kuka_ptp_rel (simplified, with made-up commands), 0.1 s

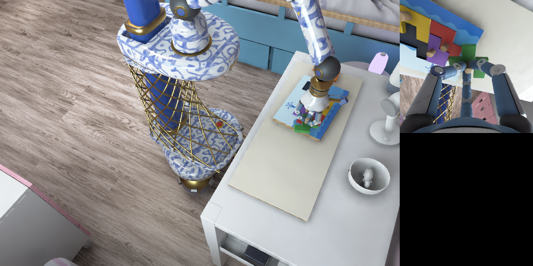R joints -19 57 -27 90 33 44 74, 562 1 783, -5 -1 -100, -11 -99 1, 8, tips 0 -9 146, 13 7 146, -11 7 146. Torso joints 541. Base. Camera 720 -752 1729, -39 43 -81, 82 57 -10

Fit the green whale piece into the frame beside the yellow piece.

PTP_REL {A1 -4.02, A2 0.14, A3 -1.07, A4 0.37, A5 1.20, A6 0.30, A7 6.99}
GRIP(0.0)
